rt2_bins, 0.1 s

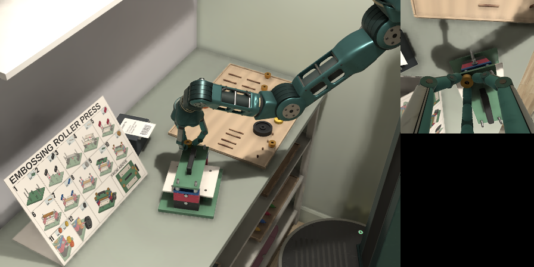R 614 95 135, -1 0 -100, -64 76 1, 24, tips 0 -21 151, 17 10 151, -16 10 151. Base. Camera 451 1415 1303, 7 -76 -65, -99 -10 1

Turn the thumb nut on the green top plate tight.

0 128 128 128 128 127 159 210 128 128 128 127 128 128 129 128 127 128 128 128
